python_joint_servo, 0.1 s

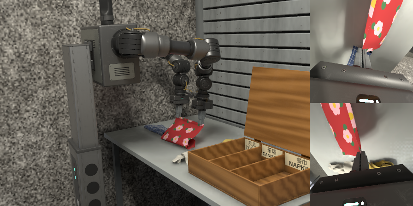R joints 83 5 -115 77 -66 6 65, 502 -80 125, -13 -2 -99, 98 15 -13, 1. L joints 85 13 -119 91 -61 2 87, 471 118 125, -13 -2 -99, -98 -15 13, 2. Torso joints 888. Base. Camera -468 -1693 639, 39 90 -21, 91 -41 -6
right.servo_j([1.451, 0.084, -2.016, 1.349, -1.153, 0.097, 1.136])
right.gripper.move(0.001)
left.servo_j([1.483, 0.219, -2.069, 1.584, -1.062, 0.035, 1.510])
left.gripper.move(0.002)
torso.move(0.888)
base.move(0.000, 0.000, 0.000)

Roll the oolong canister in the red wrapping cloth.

right.servo_j([1.393, -0.001, -2.070, 1.102, -1.142, 0.207, 1.001])
right.gripper.move(0.000)
left.servo_j([1.425, 0.176, -2.097, 1.389, -1.041, 0.133, 1.384])
left.gripper.move(0.000)
